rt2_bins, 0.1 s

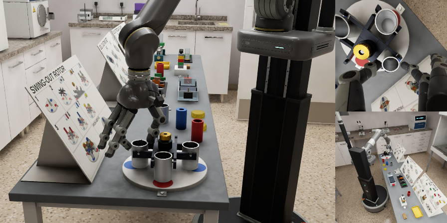R 720 -30 94, 0 0 -100, 97 -23 0, 50, tips 0 -37 175, 30 106 171, 0 36 178, -30 100 174. Base. Camera 1376 660 519, -70 -63 -34, -67 74 2

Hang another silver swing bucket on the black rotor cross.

0 128 128 131 128 128 128 162 128 127 128 128 128 128 128 128 128 128 128 128 128 128 128
